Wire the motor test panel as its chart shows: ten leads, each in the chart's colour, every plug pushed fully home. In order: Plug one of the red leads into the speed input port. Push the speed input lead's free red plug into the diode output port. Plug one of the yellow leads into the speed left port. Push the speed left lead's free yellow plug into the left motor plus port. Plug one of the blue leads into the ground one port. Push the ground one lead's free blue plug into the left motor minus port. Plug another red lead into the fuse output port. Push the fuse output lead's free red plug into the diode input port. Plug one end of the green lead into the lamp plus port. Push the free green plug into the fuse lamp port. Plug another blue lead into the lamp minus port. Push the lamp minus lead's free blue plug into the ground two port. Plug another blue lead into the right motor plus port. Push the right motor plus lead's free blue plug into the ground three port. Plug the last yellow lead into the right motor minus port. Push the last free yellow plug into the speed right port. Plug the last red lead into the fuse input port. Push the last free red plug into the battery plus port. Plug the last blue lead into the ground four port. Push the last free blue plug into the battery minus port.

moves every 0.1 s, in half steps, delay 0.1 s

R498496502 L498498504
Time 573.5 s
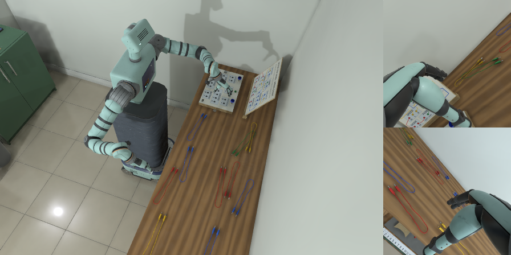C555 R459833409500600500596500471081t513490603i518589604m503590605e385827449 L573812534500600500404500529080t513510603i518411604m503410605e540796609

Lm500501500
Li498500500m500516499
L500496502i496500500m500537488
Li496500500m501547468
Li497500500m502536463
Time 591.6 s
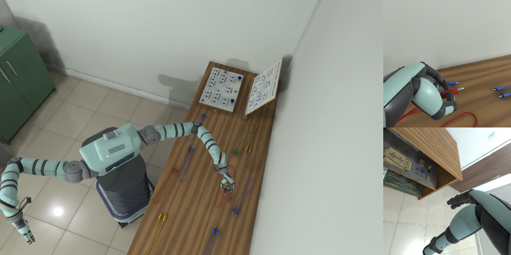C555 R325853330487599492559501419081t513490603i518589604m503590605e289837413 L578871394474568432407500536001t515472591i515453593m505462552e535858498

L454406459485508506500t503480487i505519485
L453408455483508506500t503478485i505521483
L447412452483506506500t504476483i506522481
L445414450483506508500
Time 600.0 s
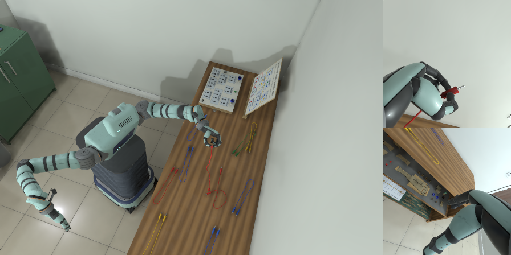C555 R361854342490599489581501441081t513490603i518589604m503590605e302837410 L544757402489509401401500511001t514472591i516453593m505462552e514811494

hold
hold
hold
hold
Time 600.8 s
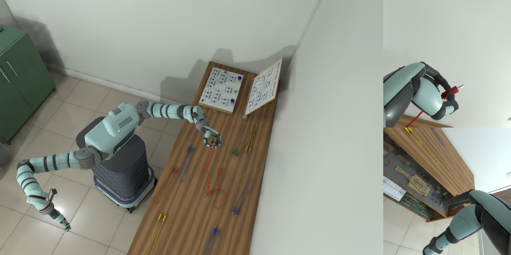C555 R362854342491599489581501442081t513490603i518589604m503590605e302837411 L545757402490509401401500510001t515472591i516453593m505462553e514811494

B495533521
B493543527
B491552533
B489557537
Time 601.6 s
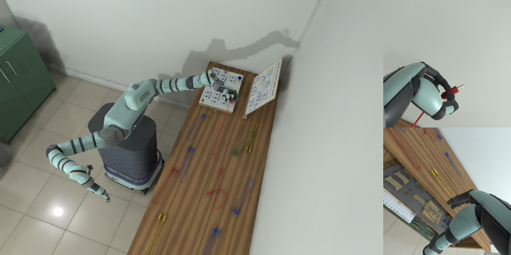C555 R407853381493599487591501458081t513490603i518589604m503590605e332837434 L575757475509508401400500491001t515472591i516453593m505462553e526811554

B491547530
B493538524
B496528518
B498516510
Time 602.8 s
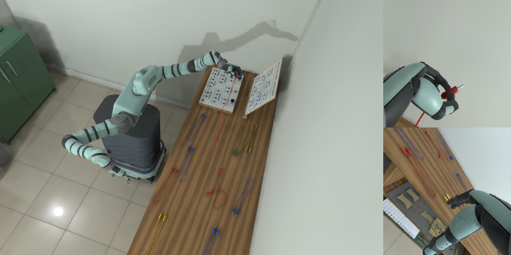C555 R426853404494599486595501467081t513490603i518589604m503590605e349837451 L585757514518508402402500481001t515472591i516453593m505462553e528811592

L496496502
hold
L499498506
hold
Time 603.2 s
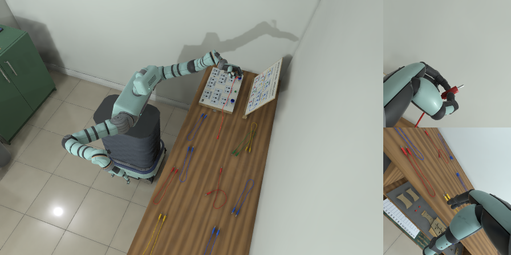C555 R426853403494599487595501467081t513490603i518589604m503590605e349837451 L584757513518509402402500482001t515472591i516453593m505462553e528811592

hold
hold
hold
L497494490500490500500
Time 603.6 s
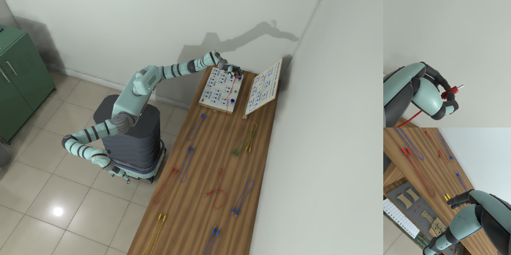C555 R426853403494599486595501467081t513490603i518589604m503590605e349837451 L585757513518508402402500482001t515472591i516453593m505462553e528811592

L497492473500480500500
L496498463500472500500
L496508463500466500500t501486493i503513491
L495516475500474500500t501484491i503515489
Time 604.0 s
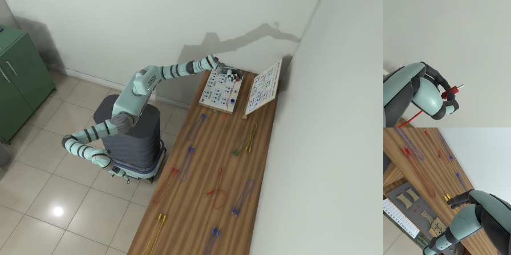C555 R426853403494599486595501467081t513490603i518589604m503590605e349837451 L585757507534509407406500465001t516472591i516453593m505462553e526808586

L497522492500486500500t502482489i504517487
L500514502t501486492i503514490
L500502504500498500500t501488494i503512492
L498498504
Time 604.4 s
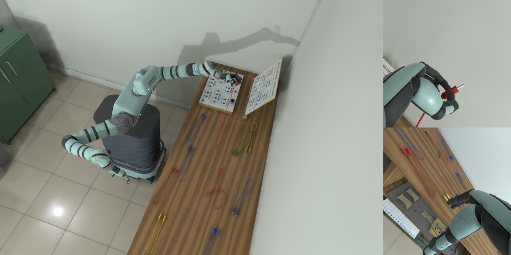C555 R426853403494599486595501467081t513490603i518589604m503590605e349837451 L585761504543509410410500456001t515472591i516453593m505462553e526809583

hold
hold
hold
hold
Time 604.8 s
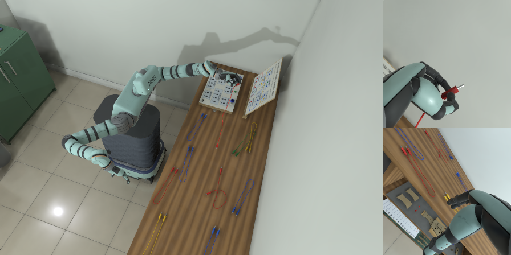C555 R426853403494599487595501467081t513490603i518589604m503590605e349837451 L585761504544509411410500456001t515472591i515453593m505462553e526809582

hold
hold
hold
hold
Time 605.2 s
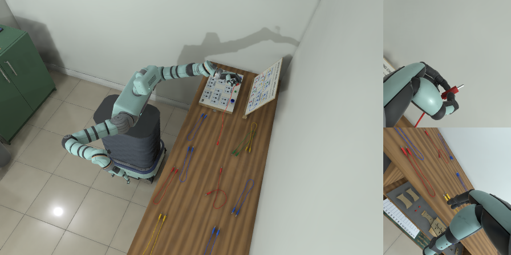C555 R426853403494599486595501467081t513490603i518589604m503590605e349837451 L585761504544509411410500456001t515472591i515453593m505462553e526809582

L499498506
L504510517502500498500
L509524529508500499500
L515540546523502496500
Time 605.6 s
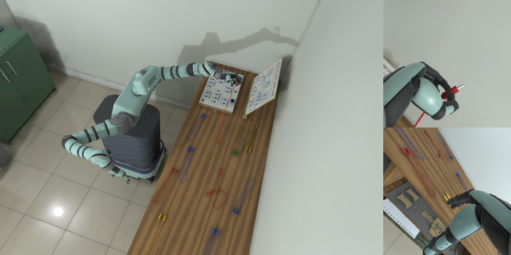C555 R426854403494599487595501467081t513490603i518589604m503590605e349837451 L586763506544510411410501456001t515472591i515453593m505462553e527811584

L522552557539504492500
L525560565549506491500t500485492i503514490e513518562
L527566569553506490500t501483490i504516488e508520569
L528570572553508490500t501481488i504518486
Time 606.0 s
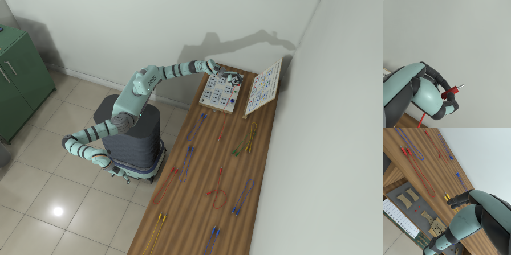C555 R426853403494599487595501467081t513490603i518589604m503590605e349837451 L591777519543535417410520462001t515472591i515453593m505462553e530816596

L528572572551508490500t503479487i505520484
L530574574551508490500t503477485i505521482
L530576574551510490500t503476484i505522481
L528576572551512492500
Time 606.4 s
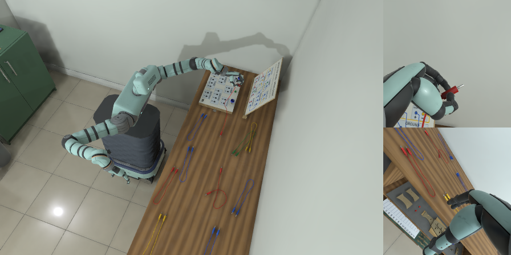C555 R426853403494599487595501467081t513490603i518589604m503590605e349837451 L598795535543562434411540479001t515471591i515453593m505462553e531822611

L527572567547510491500
L522556553537508492500
L514536538527508495500
L506518521514504498500
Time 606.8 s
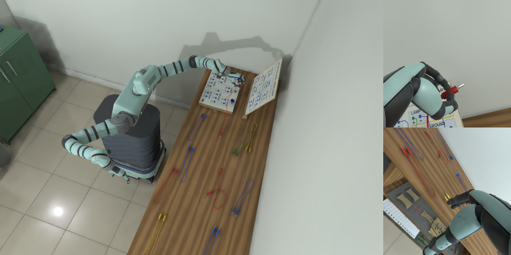C555 R426853403494599486595501467081t513490603i518589604m503590605e349837451 L604810548543577453413549501001t515471591i516453593m505462553e530827622

Lt503478485i505521482
Lt502480487i504520484
Lt502484490i504516488m500500499
Lt501488493i503513491
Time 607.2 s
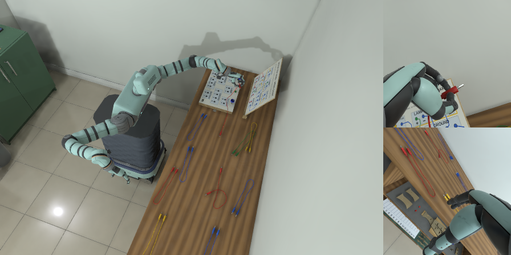C555 R426853403494599486595501467081t513490603i518589604m503590605e349837451 L604812550543579456413550503001t515471591i516453593m505462553e530828623

hold
hold
L498496500
hold
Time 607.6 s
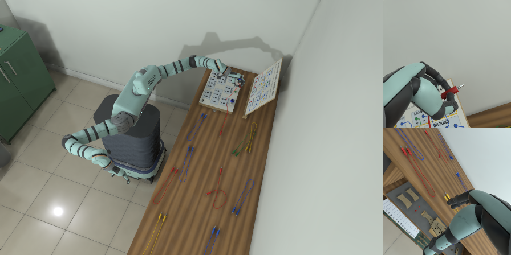C555 R426853403494599486595501467081t513490603i518589604m503590605e349837451 L604812550543579456413549503001t514472591i515453593m505462552e530828623

hold
hold
hold
hold
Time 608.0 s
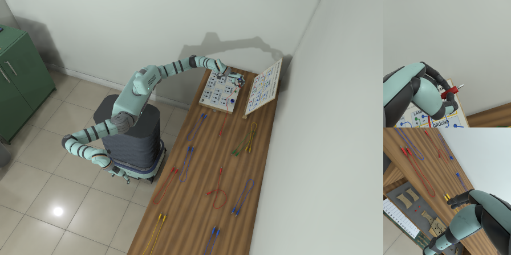C555 R426853403494599486595501467081t513490603i518589604m503590605e349837451 L604812549543579456413549503001t514472591i515453593m505462552e530828623

hold
B500500504
B499500516
B499501532
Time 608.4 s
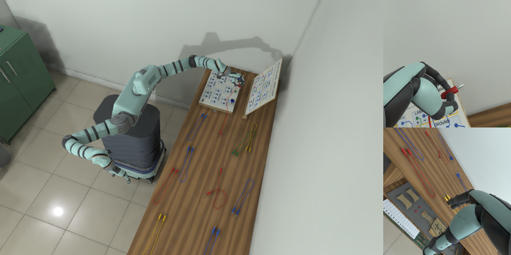C555 R428853403494599486595501468081t513490603i518589604m503590605e350837451 L604812551544579456413549502001t514472591i515453593m505462552e530828623

B499501547
B498501557
L500498504 B498501560
B498500557
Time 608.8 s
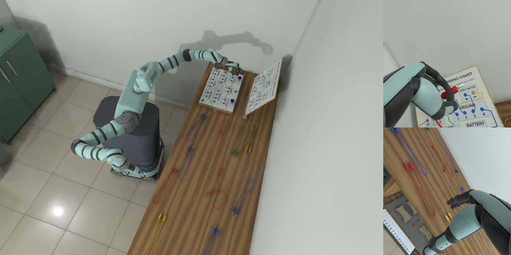C555 R450853408496599486599501483081t513490603i518589604m503590605e364837444 L602812582550579463414549489001t514472591i515453593m505462552e518828639

B498500548
B499501534
B500500516
hold
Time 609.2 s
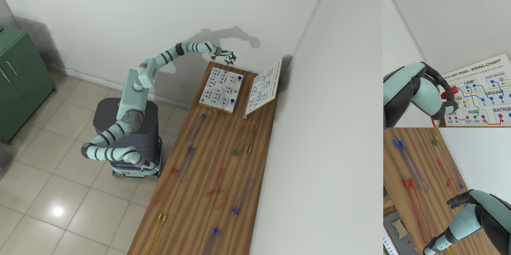C555 R468853415498599485600501496081t513490603i518589604m503590605e379837438 L596812606554579470416550478001t514472591i515453593m505462552e504828654

hold
hold
hold
hold
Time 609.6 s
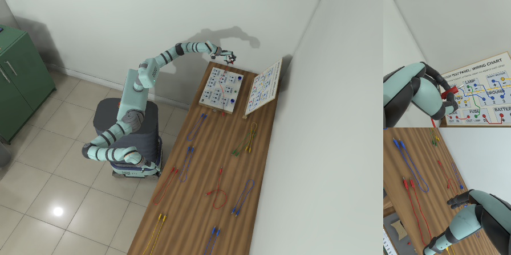C555 R468853414498599485600501496081t513490603i518589604m503590605e380837438 L596812606554579470416549478001t514472591i515453593m505462552e504828655

hold
hold
hold
hold
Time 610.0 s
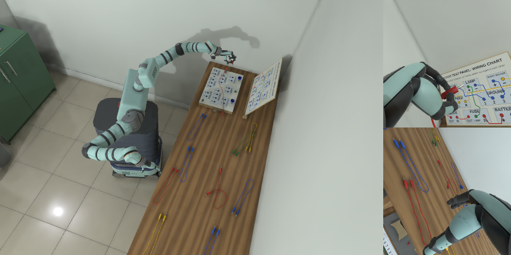C555 R468853414498599485600501496081t513490603i518589604m503590605e380837438 L596812606554579470416549478001t514472591i515453593m505462552e504828655

hold
hold
hold
L498512516510502501500
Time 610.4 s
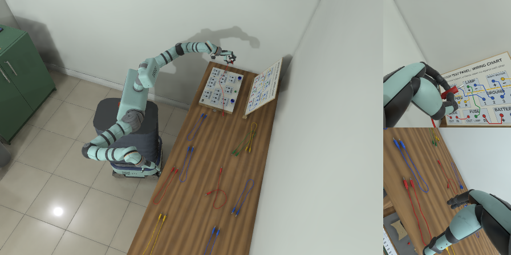C555 R468853414498599485600501496081t513490603i518589604m503590605e380837438 L596812606554579470416549478001t514472591i515453593m505462552e504828655

L502532532522506502500
L505550549532510502500
L505564563542514503500
L507570567546514505500
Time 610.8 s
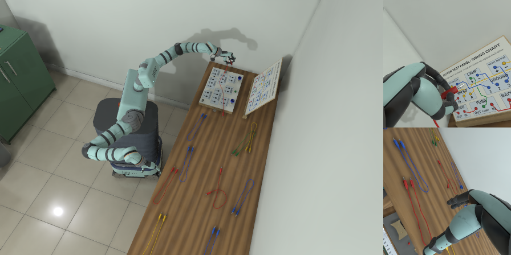C555 R468853414498599485600501496081t513490603i518589604m503590605e380837438 L597821614552584483414551493001t514472591i515453593m505462552e502830658

L507572565546516505500
L505572563546516505500
L505572561546516505500
L506570559546518505500
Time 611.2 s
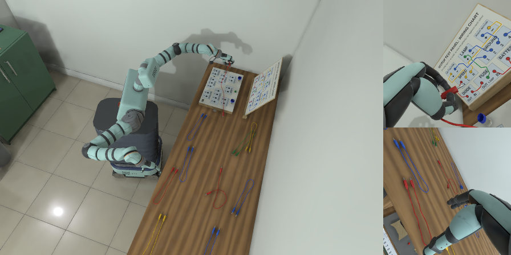C555 R468853415498599485600501496081t513490603i518589604m503590605e380837438 L599838630548587508413545521001t514472591i515453593m505462552e498835664

L506570557546518505500
L506568555546518507500
L504568553546520507500
L503566549546520507500
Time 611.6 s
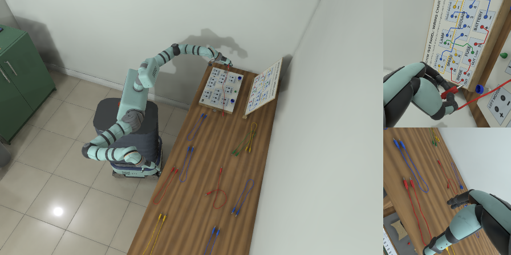C555 R468853415498599485600501496081t513490603i518589604m503590605e380837438 L601854643547583532417529547001t514472591i515453593m505462552e495840667

L503562543544520507500m500500501
L502556534540518506500e500510500
L499546524534516506500
L498532516522512504500
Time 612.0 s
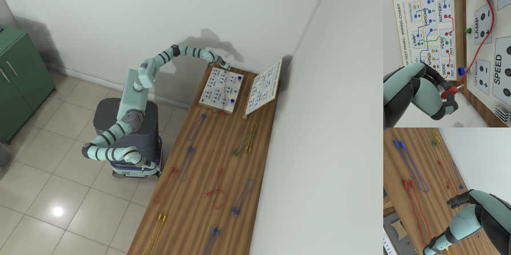C555 R468853415498599485600501496081t513490603i518589604m503590605e380837438 L602868652549572550424507565001t514472591i515453593m505462552e494843668

L499524510512506501500
L498512504
hold
L498496500
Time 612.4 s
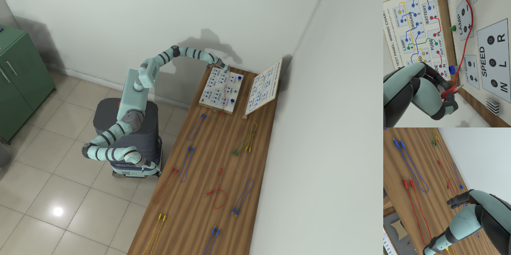C555 R468853415498599485600501496081t513490603i518589604m503590605e380837438 L602873654550568553427500568001t514472591i515453593m505462552e494845668

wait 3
L491514513498500496500
L485532525497500494500
L488544521497500494500
L495546511
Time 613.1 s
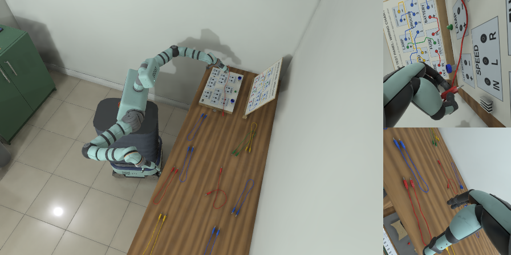C555 R468853414498599485600501496081t513490603i518589604m503590605e380837438 L601877657552567553427503568001t514472591i515453593m505462552e492846670

L500540504
L500530500
L504516500
L506508501
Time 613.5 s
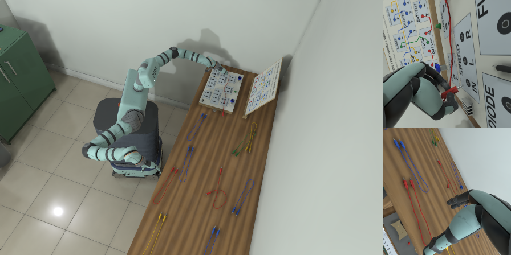C555 R468853415498599485600501496081t513490603i518589604m503590605e380837438 L601886658553567552427504568001t514472591i515453593m505462552e491851670

L506504501
L504504500
L498504496
L491504491t501486493i503515490
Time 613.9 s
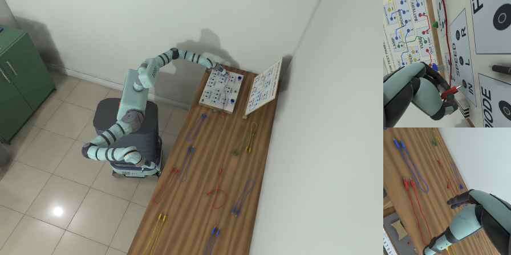C555 R468853415498599485600501496081t513490603i518589604m503590605e380837438 L602888658553567552427504568001t514472591i515453593m505462552e492852669

L487506491t503483491i504517488
L489506493t504481489i505518486
L492506497t505480487i505520483
Lt505478486i505522481
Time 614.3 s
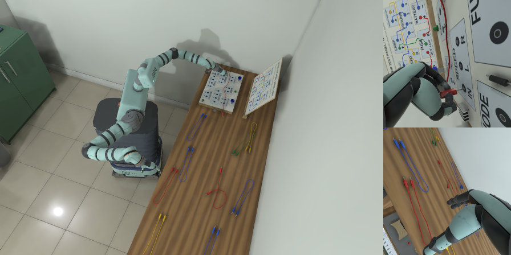C555 R468853414498599485600501496081t513490603i518589604m503590605e380837438 L600888656553567552427504568001t512471591i515453593m505462553e491852670

Lt505477485i506523480
hold
hold
L498500504
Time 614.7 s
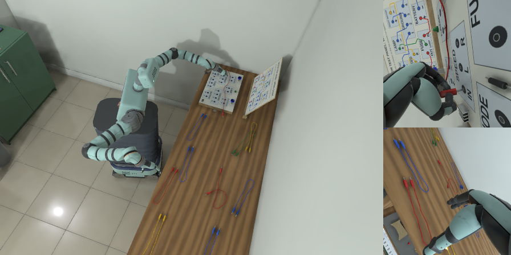C555 R468853414498599485600501496081t513490603i518589604m503590605e380837438 L600888656553567552427505568001t512471590i515453593m505462553e491852670

L498492504
L498482502
L498472502t505479486i505522480
L496478500t505482490i505519485m500500499
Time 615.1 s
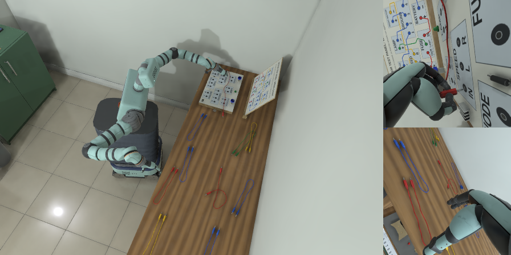C555 R468853415498599485600501496081t513490603i518589604m503590605e380837438 L600887656553567552427504568001t512471591i515453594m505462553e491851670

L496490500t504487493i503515489
Lt503489494i503513490
hold
Lt502488494i503513491m500500501
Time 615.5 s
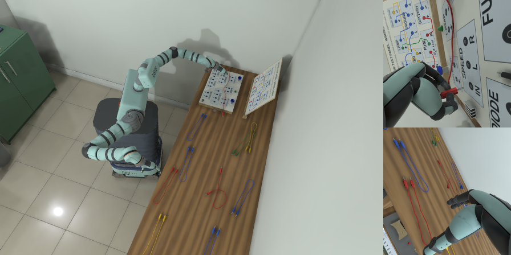C555 R468853415498599485600501496081t513490603i518589604m503590605e380837438 L600884656553567552427504568001t514472591i515453593m505462552e491850671

hold
L496498500
L492502501
L490506501
L494508501
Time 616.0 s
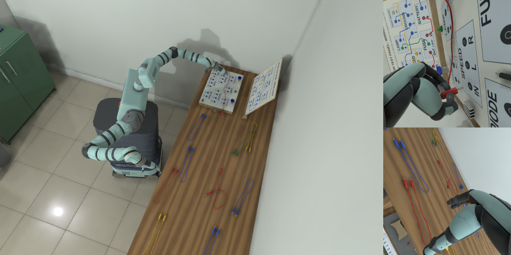C555 R468853415498599485600501496081t513490603i518589604m503590605e380837438 L599885656553567552427504568002t514472591i515454593m505462553e490850671

L500508502
L506506503
L508504501
L508506501
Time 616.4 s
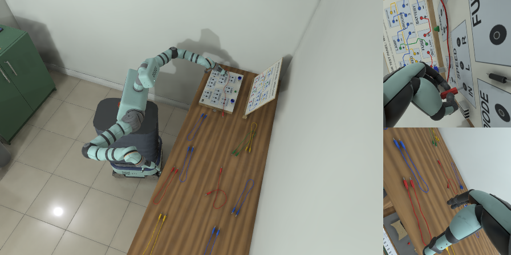C555 R468853415498599485600501496081t513490603i518589604m503590605e380837438 L600887657553567552427504568002t514472591i515454593m505462553e490851671

L504506500
L496506498t502486493i503514490
L494506497t503484492i503516489
L494510499t504482490i504517486
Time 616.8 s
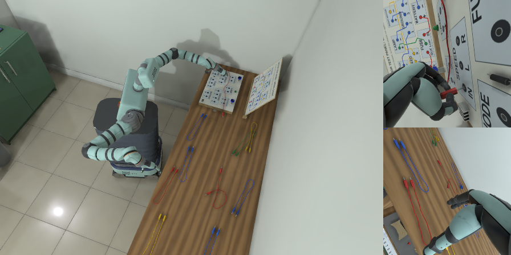C555 R468853414498599485600501496081t513490603i518589604m503590605e380837438 L601888656553567552427504568002t513472591i515453593m505462553e491852670

L496510500t505480488i505519484
Lt505478487i504521482
Lt506476485i506522480
hold
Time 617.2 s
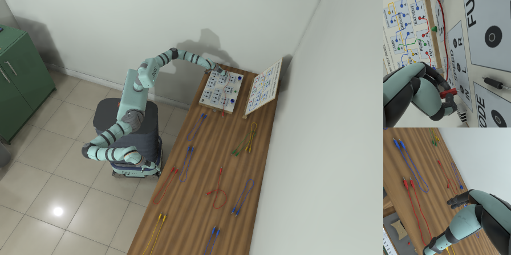C555 R468853415498599485600501496081t513490603i518589604m503590605e380837438 L600889656553567552427504568001t513472591i515453593m505462553e491853670

hold
L498508502
L500512502
L500516504
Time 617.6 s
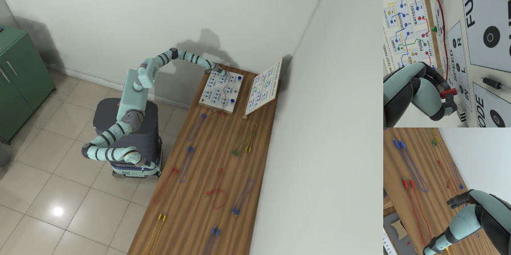C555 R468853414498599485600501496081t513490603i518589604m503590605e380837438 L600889656553567552427504568001t513472591i515453593m505462553e491853670

L500518504
L500522504
L499528506
L499528508
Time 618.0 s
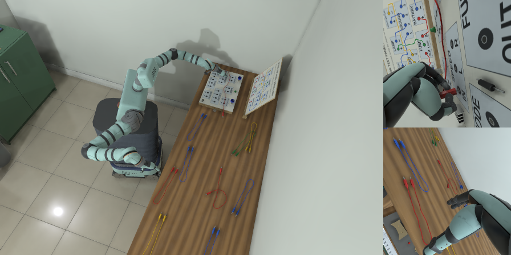C555 R467854414498599486600501496081t513490603i518589604m503590605e380837438 L600890656553567552427505568001t512472590i515453593m505462553e491854670

L501528508
L501526508502500502500
L501522506t507477485i506522481
L504510504
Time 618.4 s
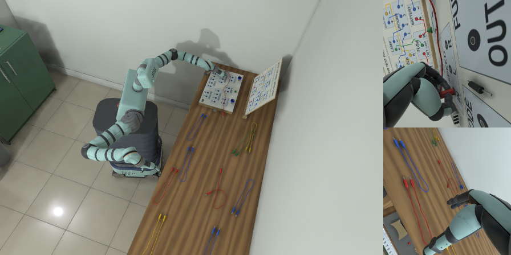C555 R467854414498599485600501496081t513490603i518589604m503590605e381837438 L600892656553566552427504569001t511471590i515453593m505462553e491855670

L502504504
hold
hold
hold
L500502504t505482490i504518487
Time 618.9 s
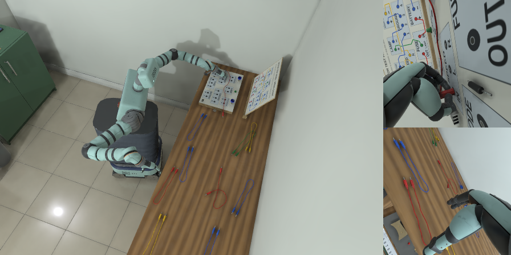C555 R468853414498599485600501496081t513490603i518589604m503590605e381837438 L600892656553567553427504569001t511471590i515453593m505462553e491855670

L500500502t502493497i502507496
Lt500501500i500499500
Lt499502500
Lt499502500i499498500
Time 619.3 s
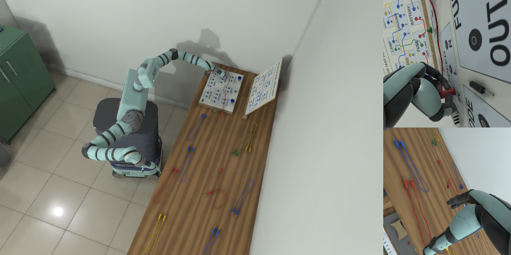C555 R468853414498599485600501496081t513490603i518589604m503590605e380837438 L600892656553567553427504569002t511473590i516453593m505462553e491854670

L498498502t500502500i499497500
L491480493t500506500i499493499m500500501
L482458480t502510501i499490499m500501505
L474434461496498504500t502506500
